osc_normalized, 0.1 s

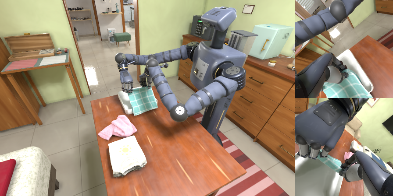R 581 -45 138, -2 7 -100, -19 98 8, 0, tips 16 38 125, 21 51 126, 5 49 125, -13 47 122, -28 49 109. L 450 -70 138, -2 7 -100, -19 98 7, 0, tips 15 -38 125, 22 -52 126, 3 -50 126, -13 -48 121, -28 -49 109. Base. Camera 635 767 679, -17 -78 -60, -98 21 0

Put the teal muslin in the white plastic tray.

[0.008, -0.036, -0.032, 0.022, 0.000, 0.000, 1.00, 0.000, 0.000, 0.000, 0.000, 0.000, 0.000, 0.000, 0.000, 0.000, 0.000, 0.000, 0.000, 0.000, 0.000, 0.000, 0.008, -0.035, -0.036, 0.010, 0.001, -0.001, 1.00, 0.000, 0.000, 0.000, 0.000, 0.000, 0.000, 0.000, 0.000, 0.000, 0.000, 0.000, 0.000, 0.000, 0.000, 0.000, 0.000, 0.000, 0.000]
